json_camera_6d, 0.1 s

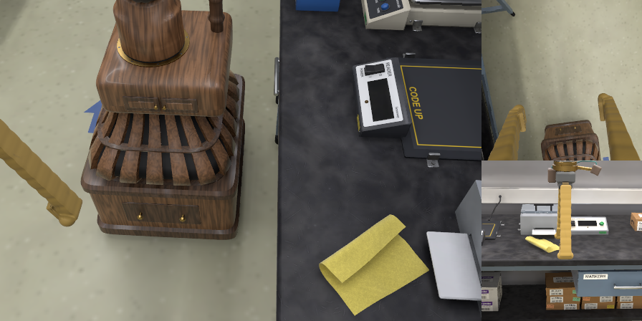R -309 63 655, 0 61 79, -100 -5 3, 140. Camera 1628, 0 -61 -79
{"arm": {"position": [-0.309, 0.063, 0.655], "rotation": [-0.056, 0.788, -0.613, -0.998, -0.045, 0.034], "gripper": 0.140}}

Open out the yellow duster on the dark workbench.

{"arm": {"position": [-0.296, 0.063, 0.658], "rotation": [-0.083, 0.786, -0.612, -0.997, -0.066, 0.050], "gripper": 0.100}}
